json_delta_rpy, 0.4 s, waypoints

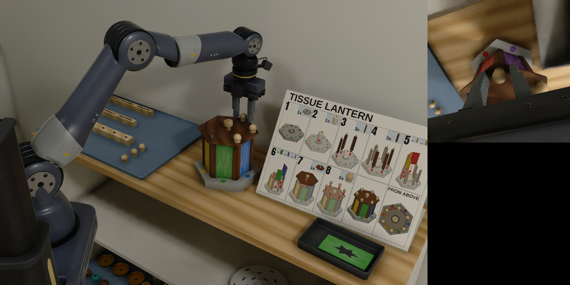R 371 -513 168, 0 0 -100, -59 -80 1, 36. Base. Camera -862 -384 842, 85 -3 -53, -3 -100 1

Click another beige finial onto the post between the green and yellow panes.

{"arm": {"position": {"x": -0.5, "y": 1.0, "z": 11.1}, "rotation": {"roll": 0.2, "pitch": -0.4, "yaw": 0.3}}, "base": {"forward": 0.2, "left": 0.2, "turn_left": 0.0}}
